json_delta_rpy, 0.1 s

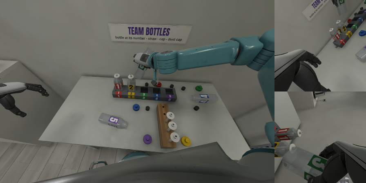R 563 -125 308, 65 -25 -72, 58 78 25, 50, tips 15 10 124, 21 76 125, 4 76 125. L 397 373 293, 0 0 -100, -90 43 0, 85, tips 15 3 124, 21 -97 125, 4 -97 125. Base. Camera 127 -14 622, 61 -11 -78, -18 -98 0

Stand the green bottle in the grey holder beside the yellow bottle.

{"right": {"position": {"x": 1.3, "y": -4.9, "z": -12.8}, "rotation": {"roll": -3.0, "pitch": -1.4, "yaw": 2.5}, "grip": 0.37}}
